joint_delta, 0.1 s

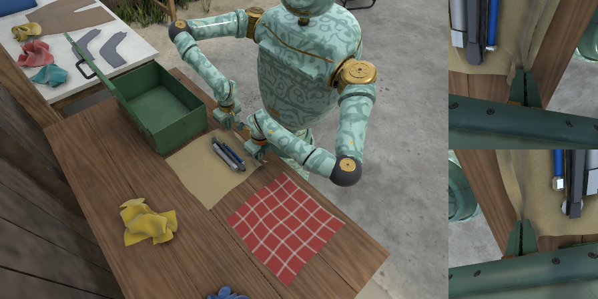R joints 108 23 -114 120 -113 81 -18, 371 -71 43, -7 0 -100, 100 0 -7, 2. L joints 84 38 -88 123 115 -111 32, 379 129 41, -8 1 -100, -100 -1 8, 2. Torso joints 254. Base. Camera 826 497 863, -36 -47 -81, -78 62 -2

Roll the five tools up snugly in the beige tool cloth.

R509503513464551515439498 L520494506466552492476498 B500500500
